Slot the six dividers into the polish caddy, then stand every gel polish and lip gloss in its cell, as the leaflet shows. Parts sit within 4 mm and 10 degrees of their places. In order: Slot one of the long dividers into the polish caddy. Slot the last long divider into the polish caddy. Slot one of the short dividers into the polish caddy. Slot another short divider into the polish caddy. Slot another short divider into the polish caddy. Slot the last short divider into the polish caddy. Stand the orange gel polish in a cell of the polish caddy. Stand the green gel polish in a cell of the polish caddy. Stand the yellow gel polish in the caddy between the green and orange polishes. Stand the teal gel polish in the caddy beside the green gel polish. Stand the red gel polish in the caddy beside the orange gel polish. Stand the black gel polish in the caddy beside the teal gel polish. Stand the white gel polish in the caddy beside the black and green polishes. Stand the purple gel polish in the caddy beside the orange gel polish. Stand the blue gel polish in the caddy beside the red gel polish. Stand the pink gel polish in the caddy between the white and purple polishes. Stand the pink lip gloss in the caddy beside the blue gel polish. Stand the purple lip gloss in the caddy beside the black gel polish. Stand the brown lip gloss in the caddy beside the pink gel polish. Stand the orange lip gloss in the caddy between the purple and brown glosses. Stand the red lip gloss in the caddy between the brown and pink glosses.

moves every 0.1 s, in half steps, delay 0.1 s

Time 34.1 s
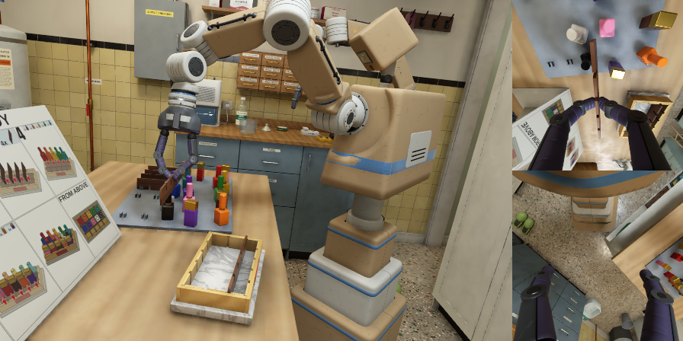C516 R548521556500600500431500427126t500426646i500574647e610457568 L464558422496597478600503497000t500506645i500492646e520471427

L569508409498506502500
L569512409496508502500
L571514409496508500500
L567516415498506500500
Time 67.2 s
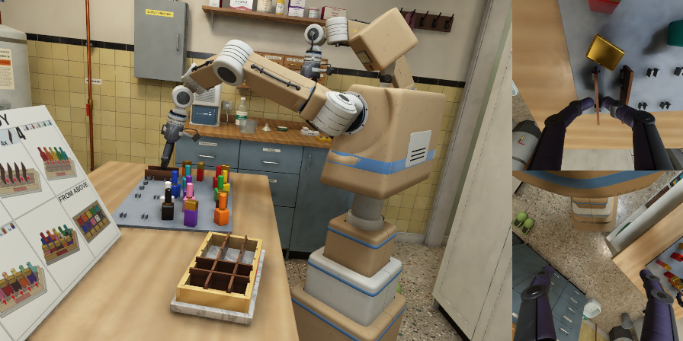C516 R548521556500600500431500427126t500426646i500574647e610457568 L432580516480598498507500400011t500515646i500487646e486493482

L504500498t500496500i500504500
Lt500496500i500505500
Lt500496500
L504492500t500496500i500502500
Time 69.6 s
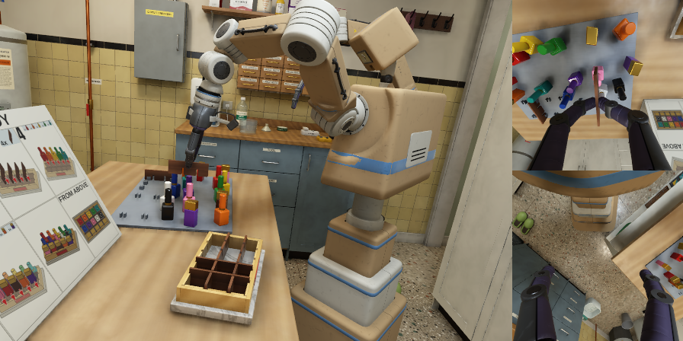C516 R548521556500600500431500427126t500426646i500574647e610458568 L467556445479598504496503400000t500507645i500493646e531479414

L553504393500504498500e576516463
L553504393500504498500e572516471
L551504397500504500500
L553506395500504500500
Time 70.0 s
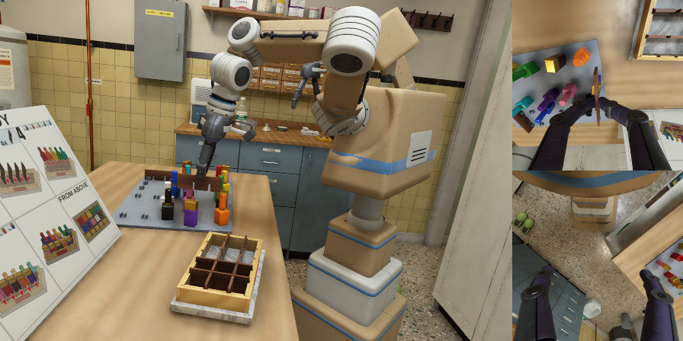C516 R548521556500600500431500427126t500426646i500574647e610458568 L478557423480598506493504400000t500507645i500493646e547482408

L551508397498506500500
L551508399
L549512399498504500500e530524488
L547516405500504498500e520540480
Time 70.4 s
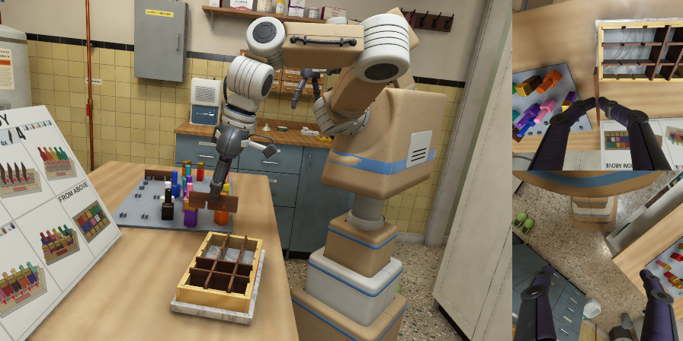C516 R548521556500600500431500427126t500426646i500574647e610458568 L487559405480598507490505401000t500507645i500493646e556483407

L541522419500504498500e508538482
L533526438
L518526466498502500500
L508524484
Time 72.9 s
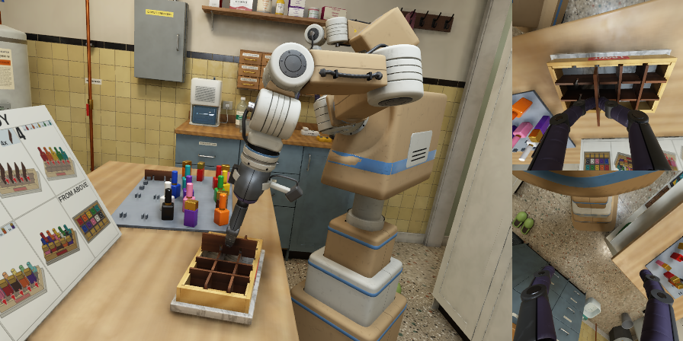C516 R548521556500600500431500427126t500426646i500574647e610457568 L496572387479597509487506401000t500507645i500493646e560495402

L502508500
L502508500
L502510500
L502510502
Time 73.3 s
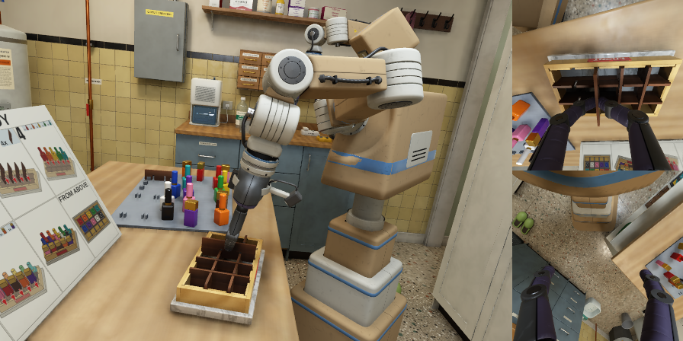C516 R548521556500600500431500427126t500426646i500574647e610457568 L496574387479597509486506401000t500507645i500493646e560496402

L502510502
L502508502
L502508502
L502508502
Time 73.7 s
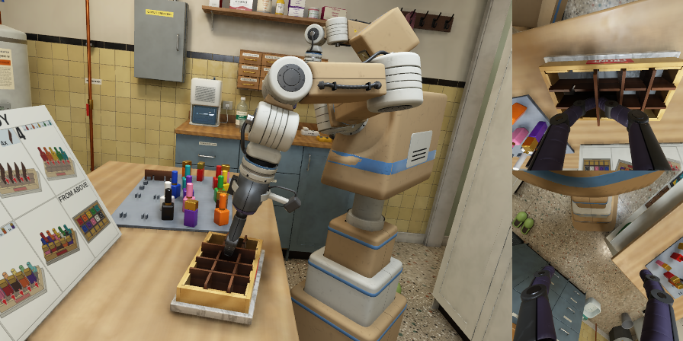C516 R548521556500600500431500427126t500426646i500574647e610457568 L496576387479597509487506401000t500507645i500493646e560497401

L502510502
L502506502
hold
hold
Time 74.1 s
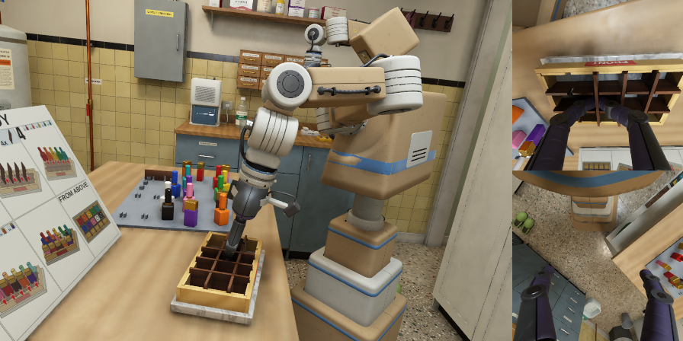C516 R548521556500600500431500427126t500426646i500574647e610457568 L496578387479597508487506401000t500507645i500493646e560498401

Lt500483491i500529483
L502498502t500493497i500513494
L502494502t500501500i500499500
L502488502t500503500i500497500
L500470504500502500500t500504500i500496500
L496450512500508498500
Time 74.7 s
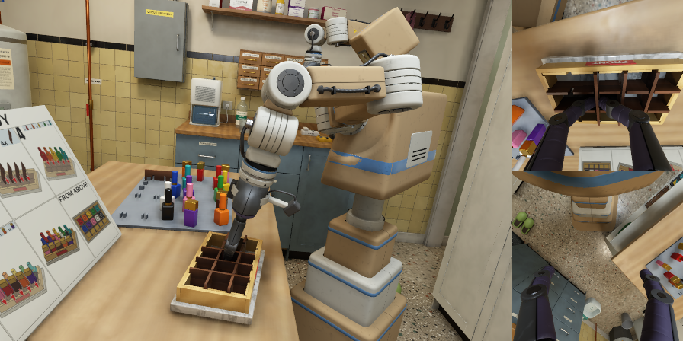C516 R548521555500600500431500427126t500426646i500574647e610458568 L496577387479597509486506401003t500510645i500490646e560497401

L484444536498526496500e470468510
L469448562496544494500t500502500i500498500e452456517
L457460583496558492500i500498500e436448523
L453472591496564492500t500502500e426454525
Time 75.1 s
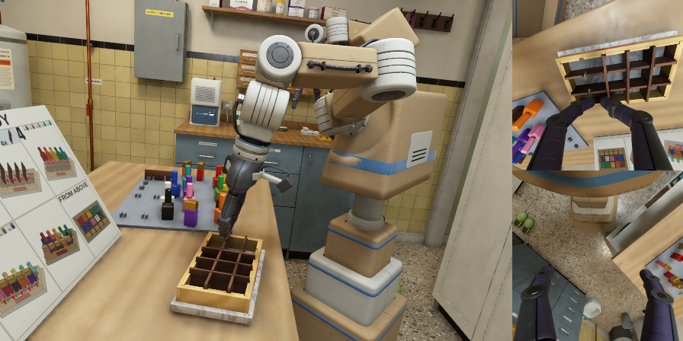C516 R548521556500600500431500427126t500426646i500574647e610458568 L492568393483598510470505405007t500512645i500488646e556491403

L453482593496564492500
L453486593494564494500
L455488591494564494500
L455490593494566496500
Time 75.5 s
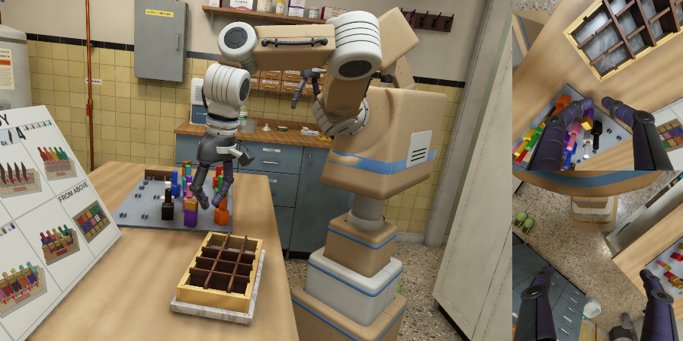C516 R548521556500600500431500427126t500426646i500574647e610457568 L481563414495599511427504432011t500514645i500487646e536481410

L455492591494564498500e423480547
L453494593492564498500e423474559
L455496593492564500500e425478563
L455496595492566500500
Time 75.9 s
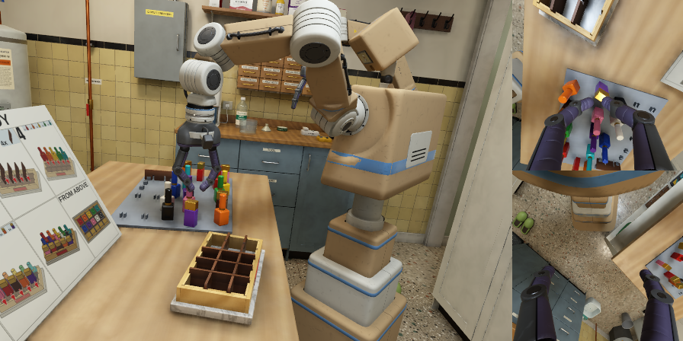C516 R548521556500600500431500427126t500426646i500574647e610457568 L471562433502600506404504471011t500514645i500487646e520476421

L455496593492564502500
L455498593492564502500e437494571
L457498591492564504500
L457498591492564506500
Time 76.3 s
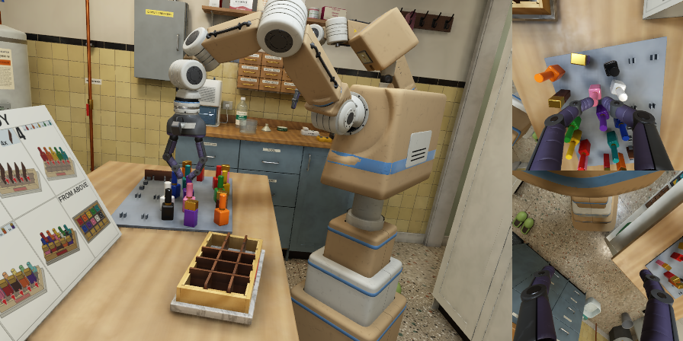C516 R548521556500600500431500427126t500426646i500574647e610457568 L461563452503600498401503517011t500514645i500487646e507474437

L457500593494564506500
L457500593494564506500
L457502593494566508500e465508576
L457502593496566510500e465522562
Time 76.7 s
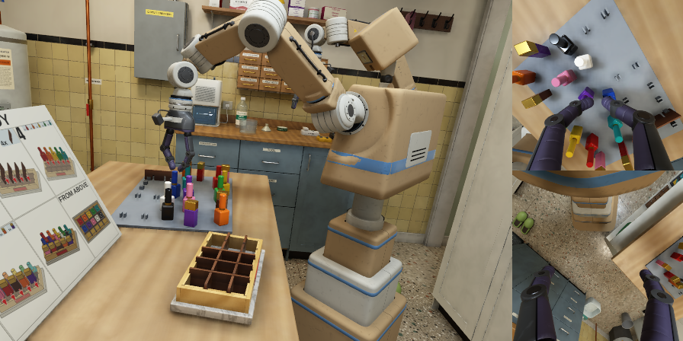C516 R548521556500600500431500427126t500426646i500574647e610457568 L451564470498600492419503558011t500514645i500487646e499473454

L457504591496566510500e465530554
L457504591496564512500e469532556
L459506587498562512500e473532552
L459508585500562510500e477532552
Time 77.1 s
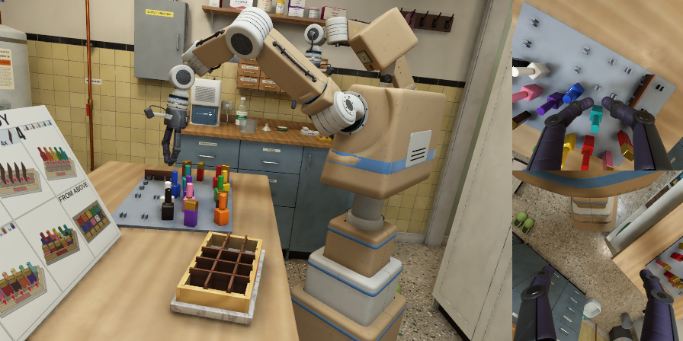C516 R548521556500600500431500427126t500426646i500574647e610458567 L441566489488599492453502588011t500514645i500487646e493479466

L463510574500554510500e481528546
L473512560500544508500e484526536
L481516542502532506500e486524524
L490518524502518504500e490520512
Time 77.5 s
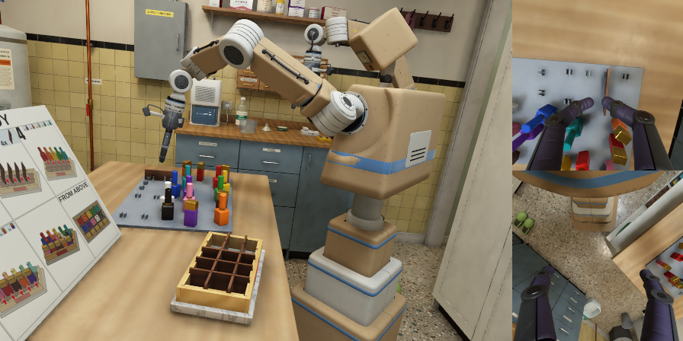C516 R548521556500600500431500427126t500426646i500574647e610457568 L433569504481598497488501599011t500514645i500487646e490484473

L498512510
L502502502
hold
hold
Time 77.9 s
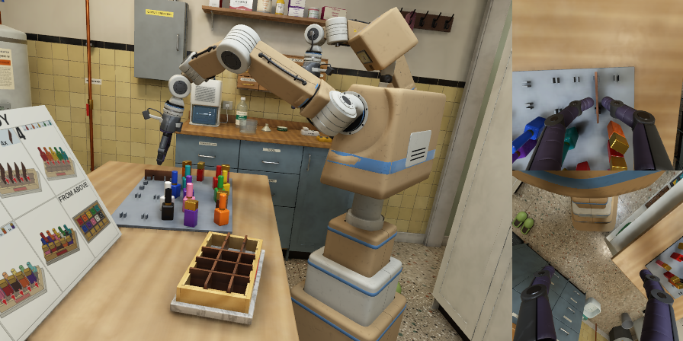C516 R548521556500600500431500427126t500426646i500574647e610457568 L432571506480598498493500600011t500514645i500487646e489485474

hold
hold
L504496498
hold
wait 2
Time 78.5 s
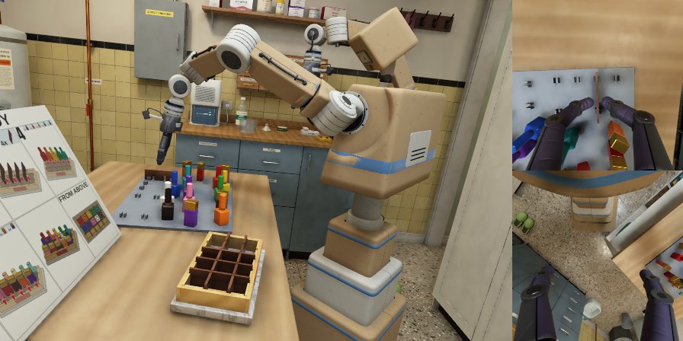C516 R548521556500600500431500427126t500426646i500574647e610457568 L432571505479598499493500600011t500514645i500487646e489485473

L504510500500502502500
L504522500
L504530500
L504528500
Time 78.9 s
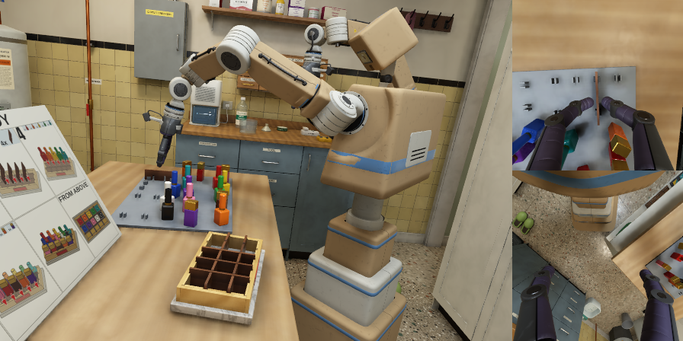C516 R548521556500600500431500427126t500426646i500574647e610457568 L432574505479598499494500600011t500514645i500487646e489486473

L504522500
L504514498
L504508498
hold
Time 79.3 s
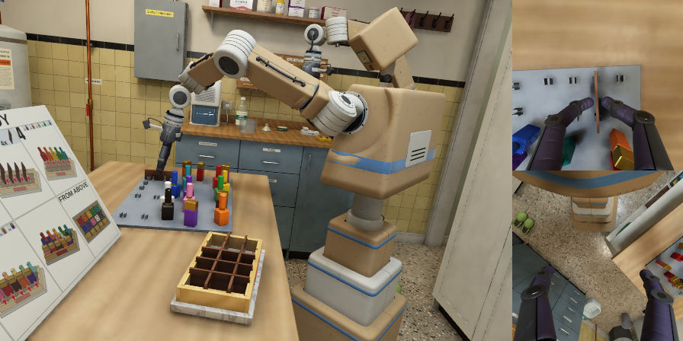C516 R548521556500600500431500427126t500426646i500574647e610457568 L432579505479598499494500600011t500514645i500487646e487489473

hold
hold
L504496500t500496500i500504500
L504498500
Li500504500
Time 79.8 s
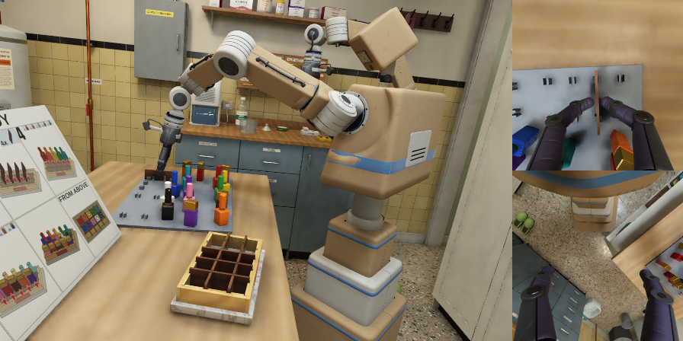C516 R548521556500600500431500427126t500426646i500574647e610457568 L432580505479598499494500600006t500511645i500489646e487489473

L504498500t500496500i500504500
Li500504500
L504492500t500496500i500505500
L504478500t500494497i500512495
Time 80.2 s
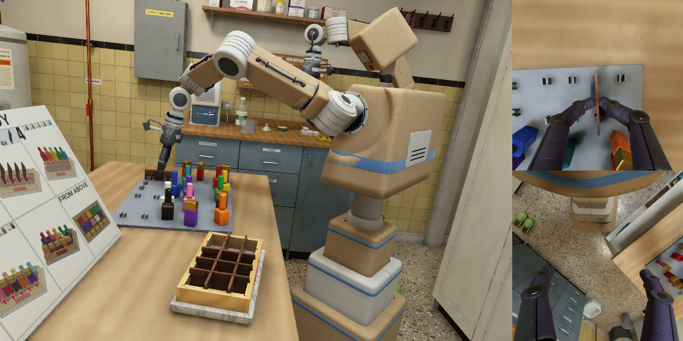C516 R548521556500600500431500427126t500426646i500574647e610457568 L433580505479598499494500600001t500509646i500491647e487489473

L504458498500498500500t500486492i500524486
L510436488500490500500t500479487i500532478
L518422474498480500500i500530480
L531426450498462500500t500479488i500531480
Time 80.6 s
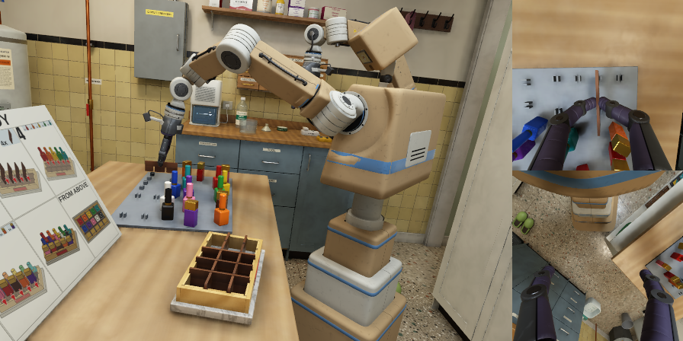C516 R548521556500600500431500427126t500426646i500574647e610457568 L433571504479598498489500599000t500508645i500493646e489485472

L543440431498446500500
L549456417498436498500
L551466415498434498500
L551476417498434498500e521482460
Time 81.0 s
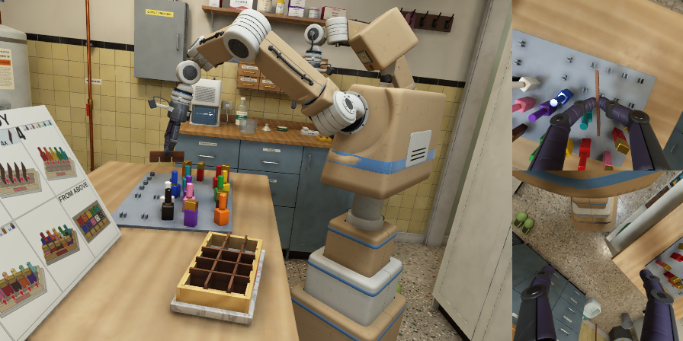C516 R548521556500600500431500427126t500426646i500574647e610457568 L442560490481598490454500589000t500507645i500493646e494478463

L551480417498434498500e526478464
L551484417498434498500e528476468
L549486417498434498500e530476470
L549488415498434498500e530478470
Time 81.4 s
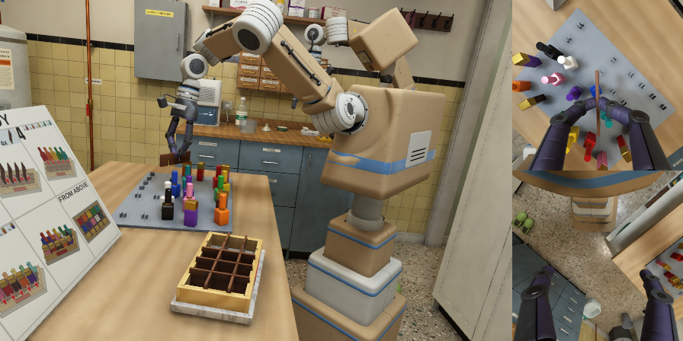C516 R548521556500600500431500427126t500426646i500574647e610458568 L453556471489598482416501554000t500507645i500493646e501472451

L551490415498434498500e530482468
L549492417498436498500e528486468
L549494417498434496500e530486470
L549494415498434498500e530490468
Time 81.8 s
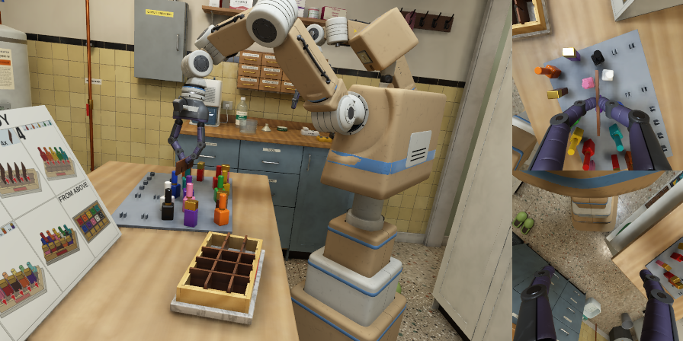C516 R548521556500600500431500427126t500426646i500574647e610457568 L463555454500598479401502510000t500507645i500493646e508469442

L549496415498436498500e527498462
L549498415500436498500e530498466
L549498417500436498500e530500466
L549498417500436498500e530500470
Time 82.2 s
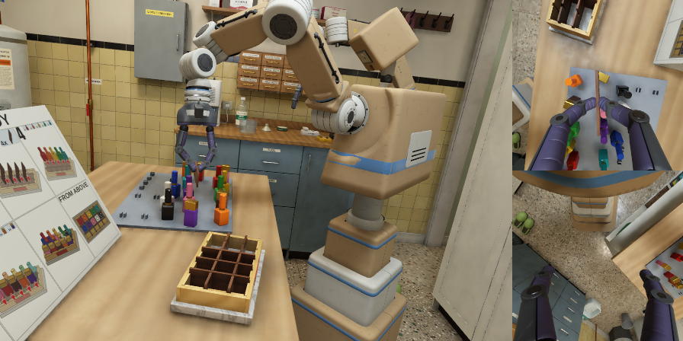C516 R548521556500600500431500427126t500426646i500574647e610457568 L473555436510598482407503464000t500507645i500493646e516468434

L549500417498436498500e528500474
L549502413498436498500e528506470
L549504415500436498500e524514464
L549508415500436498500e524512470
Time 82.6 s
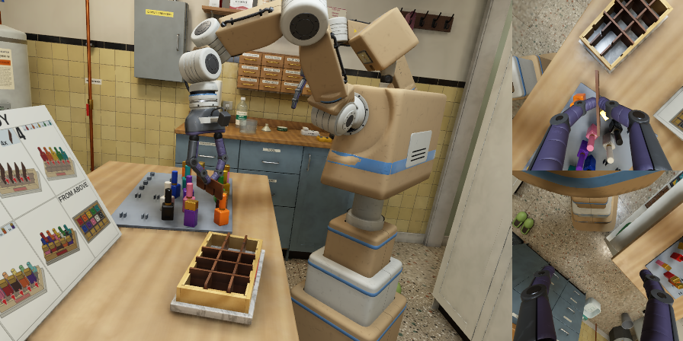C516 R548521556500600500431500427126t500426646i500574647e610457568 L482556421518598488428505431000t500507645i500493646e521468429

L549512415498436500500e520508478
L549514419498440500500
L547518421500442500500
L539526433500452500500
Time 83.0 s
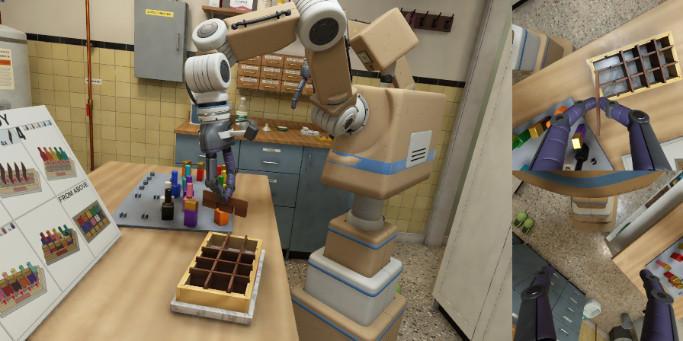C516 R548521556500600500431500427126t500426646i500574647e610457568 L493560403521598499470506405000t500507645i500493646e528472421

L531534450498462498500
L520534474498478498500
L508528490
L504516498
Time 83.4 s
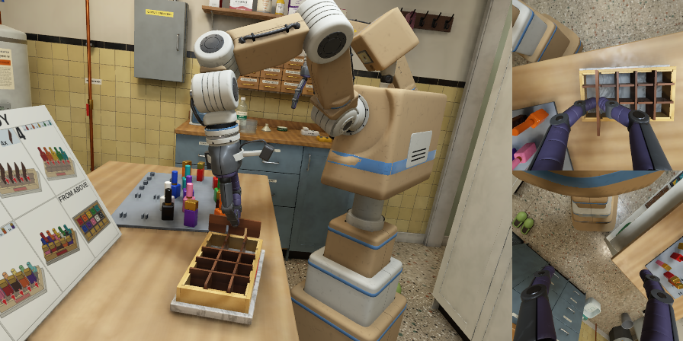C516 R548521556500600500431500427126t500426646i500574647e610458568 L497567396522597503488506401000t500507645i500493646e529477416

hold
hold
hold
L502498500500500504500
L500500500500498506500
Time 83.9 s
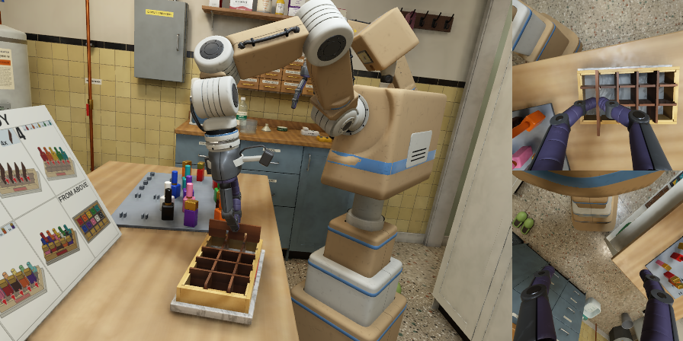C516 R548521556500600500431500427126t500426646i500574647e610457568 L497568396522597503488505401000t500507645i500493646e529478415

L500502500500498506500
L502504500
L502508500500500502500
L502510502
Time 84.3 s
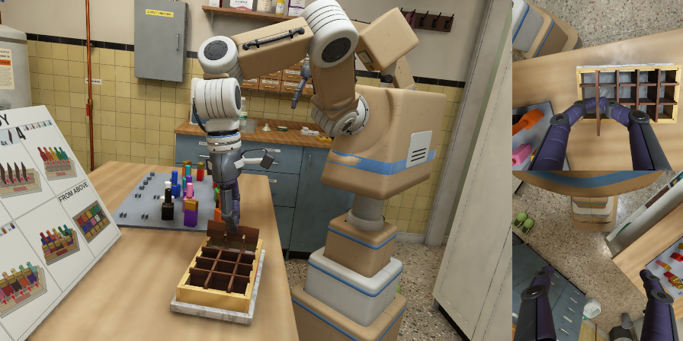C516 R548521556500600500431500427126t500426646i500574647e610458568 L496569396519598503489505401000t500507645i500493646e531478414

L502508502
L504506500
L504508500
L504508500
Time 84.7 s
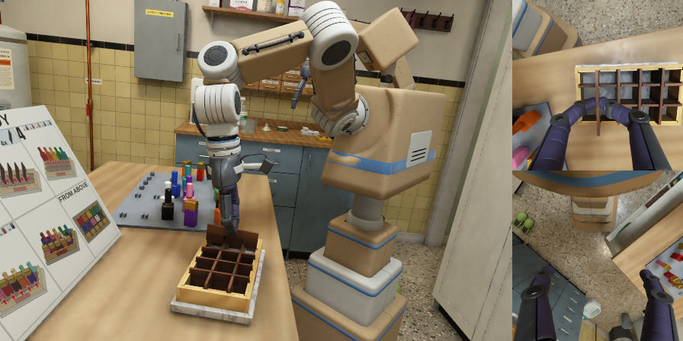C516 R548521556500600500431500427126t500426646i500574647e610458568 L496572396519598503489505401000t500507645i500493646e531480413

L502508500
L502510500
L500510502
L500510502
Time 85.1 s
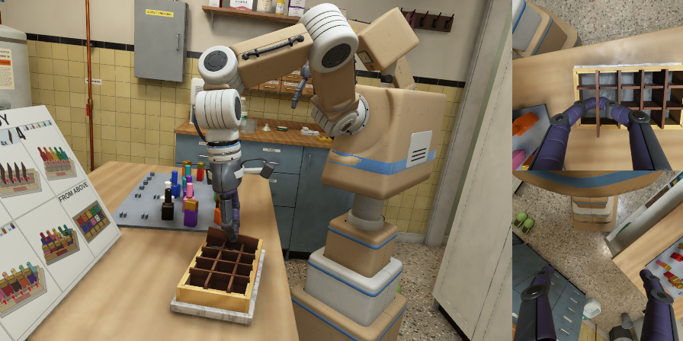C516 R548521556500600500431500427126t500426646i500574647e610458568 L497574396519598503489505401000t500507645i500493646e530481413

L502510500
L502510500
L502508500
L502508502
